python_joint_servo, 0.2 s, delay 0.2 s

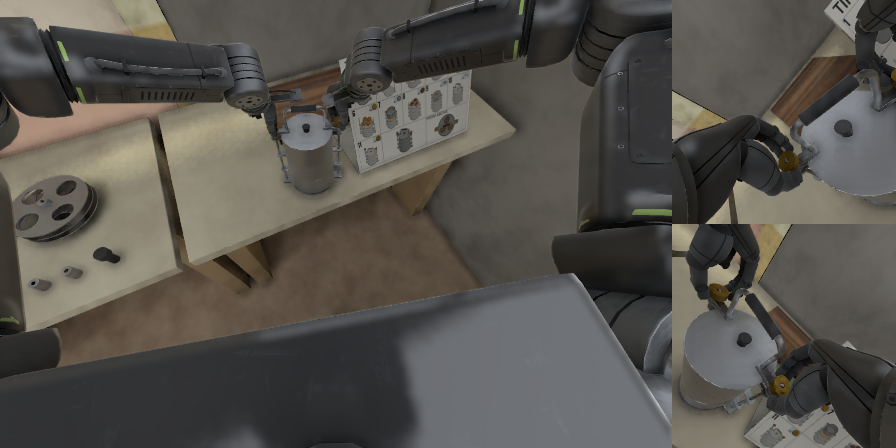R joints 109 31 -124 96 70 -43 62, 594 -103 204, -2 -1 -100, 96 28 -3, 25, tips 13 20 105, 20 57 105, 5 59 106, -8 35 47, -18 35 42. L joints 106 21 -119 92 65 -57 85, 602 55 203, -1 0 -100, -100 -3 1, 25, tips 15 -21 104, 21 -57 106, 5 -59 105, -8 -36 47, -18 -35 43. Torso joints 766. Base. Camera 117 -12 616, 45 -8 -89, -17 -98 0
right.servo_j([1.904, 0.542, -2.168, 1.682, 1.223, -0.742, 1.086])
right.gripper.move(0.025)
right.move_thumb(0.013, 0.020, 0.105)
right.move_index(0.020, 0.057, 0.105)
right.move_middle(0.005, 0.059, 0.106)
right.move_ring(-0.008, 0.035, 0.047)
right.move_little(-0.018, 0.035, 0.042)
left.servo_j([1.842, 0.363, -2.085, 1.598, 1.136, -0.993, 1.489])
left.gripper.move(0.025)
left.move_thumb(0.015, -0.021, 0.104)
left.move_index(0.021, -0.057, 0.106)
left.move_middle(0.005, -0.059, 0.105)
left.move_ring(-0.008, -0.036, 0.047)
left.move_little(-0.018, -0.035, 0.043)
torso.move(0.766)
base.move(0.000, 0.000, 0.000)

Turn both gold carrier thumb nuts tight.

right.servo_j([1.829, 0.622, -2.085, 1.577, 1.674, -0.575, 0.181])
right.move_thumb(0.012, 0.021, 0.105)
right.move_index(0.020, 0.058, 0.105)
right.move_middle(0.005, 0.058, 0.106)
right.move_ring(-0.008, 0.034, 0.052)
right.move_little(-0.018, 0.034, 0.046)
left.servo_j([1.830, 0.218, -2.076, 1.485, 1.211, -1.295, 1.884])
left.move_thumb(0.014, -0.020, 0.104)
left.move_index(0.020, -0.058, 0.105)
left.move_middle(0.005, -0.058, 0.105)
left.move_ring(-0.008, -0.034, 0.051)
left.move_little(-0.018, -0.033, 0.047)
